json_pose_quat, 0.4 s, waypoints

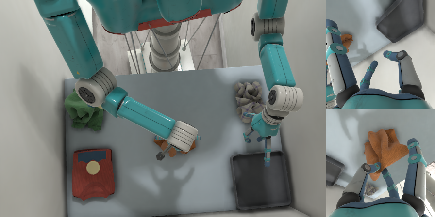R 448 -56 981, 0 -1 -100, -97 23 0, 0, tips 0 -6 123, 76 0 122, 0 8 125, -75 0 122. L 510 187 1050, 46 -22 -86, 13 98 -18, 22, tips 0 17 123, 96 0 109, 0 -18 123, -96 0 109. Base. Camera 456 -111 1932, -13 3 -99, 22 98 0
{"right": {"position": [0.448, -0.056, 0.981], "rotation": [0.003, 0.622, -0.783, 0.001], "gripper": 0.000, "thumb": [0.000, -0.006, 0.123], "index": [0.076, 0.000, 0.122], "middle": [0.000, 0.008, 0.125], "ring": [-0.075, 0.000, 0.122]}, "left": {"position": [0.510, 0.187, 1.050], "rotation": [0.244, 0.041, 0.963, -0.103], "gripper": 0.022, "thumb": [0.000, 0.017, 0.123], "index": [0.096, 0.000, 0.109], "middle": [0.000, -0.018, 0.123], "ring": [-0.096, 0.000, 0.109]}, "base": [0.000, 0.000, 0.000]}

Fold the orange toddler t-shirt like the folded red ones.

{"right": {"position": [0.459, -0.060, 0.987], "rotation": [0.003, 0.611, -0.791, 0.001], "thumb": [0.000, 0.027, 0.093], "index": [0.075, 0.000, 0.122], "middle": [0.000, -0.036, 0.072]}, "left": {"index": [0.095, 0.000, 0.109]}}
